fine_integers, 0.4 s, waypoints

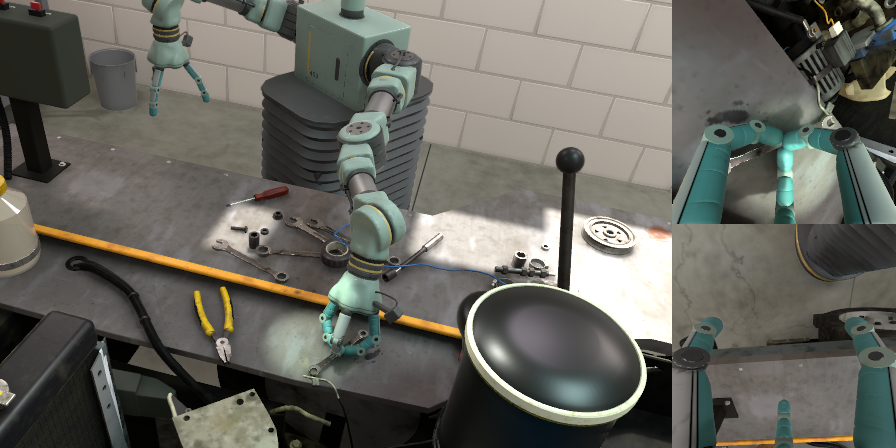R 507 -106 120, 0 0 -100, 0 100 0, 142, tips 0 -82 147, 71 41 147, -71 41 147. L 626 678 -14, 42 19 -89, 80 38 46, 5, tips 0 6 131, 11 -4 132, -12 -6 132. Camera 1146 1161 796, -56 -57 -60, -75 65 9
50694,-10631,12036,-38,-31393,30,14210,0,-8183,14668,7070,4081,14674,-7070,4080,14674,62583,67764,-1367,15083,23861,5787,527,0,643,13060,1143,-372,13174,-1218,-572,13184

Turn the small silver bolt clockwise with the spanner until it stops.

50709,-10626,12030,-47,-31384,5,14210,0,-8180,14669,7068,4079,14675,-7068,4079,14675,62608,67741,-1432,15085,23856,5785,1205,0,1969,13910,1777,-1009,13779,-1788,-1028,13722
